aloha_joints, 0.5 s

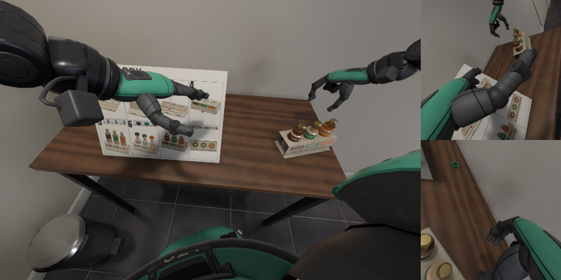R joints 45 113 -56 102 129 -39 -38, 403 -522 162, 2 0 -100, 96 29 2, 53, tips 15 13 125, 24 80 125, 6 81 126, -10 40 66, -22 39 59. L joints 83 47 -66 130 81 -63 15, 367 -14 240, 6 -12 -99, -38 91 -13, 82, tips 116 -44 45, 27 -143 97, 3 -139 116, -7 -127 114, -17 -39 55. Torso joints 262. Base. Camera 119 -23 487, 57 -20 -80, -29 -96 3
[1.453, 0.828, -1.157, 2.274, 1.419, -1.099, 0.265, 0.86, 0.116, -0.044, 0.045, 0.027, -0.143, 0.097, 0.003, -0.139, 0.116, -0.007, -0.127, 0.114, -0.017, -0.039, 0.055, 0.779, 1.979, -0.969, 1.787, 2.245, -0.685, -0.663, 0.55, 0.015, 0.013, 0.125, 0.024, 0.080, 0.125, 0.006, 0.081, 0.126, -0.010, 0.040, 0.066, -0.022, 0.039, 0.059, 0.262, 0.000, 0.000, 0.000]

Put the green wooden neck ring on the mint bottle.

[1.454, 0.826, -1.157, 2.272, 1.421, -1.100, 0.264, 0.85, 0.116, -0.044, 0.045, 0.027, -0.143, 0.097, -0.001, -0.139, 0.117, -0.003, -0.127, 0.113, -0.017, -0.039, 0.055, 0.643, 1.550, -0.582, 1.709, 1.750, -0.887, -0.341, 0.55, 0.015, 0.013, 0.125, 0.024, 0.080, 0.125, 0.006, 0.081, 0.126, -0.010, 0.040, 0.065, -0.021, 0.039, 0.059, 0.262, 0.000, 0.000, 0.000]
